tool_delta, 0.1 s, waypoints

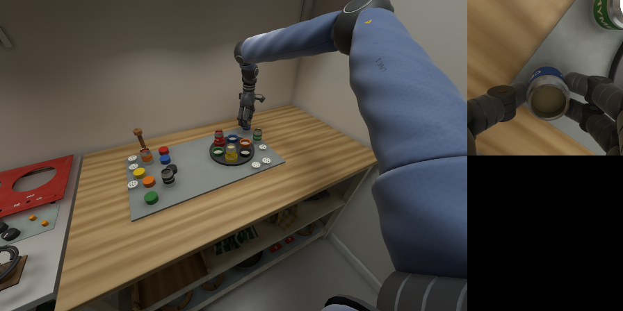R 72 504 888, 0 100 0, -46 -1 -89, 33, tips 0 -28 175, 15 29 178, -15 28 177. Base. Camera 1433, 0 64 77, 100 0 0

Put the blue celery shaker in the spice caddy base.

R500522480499500499485t500522492i500482495m500483495 B500500500
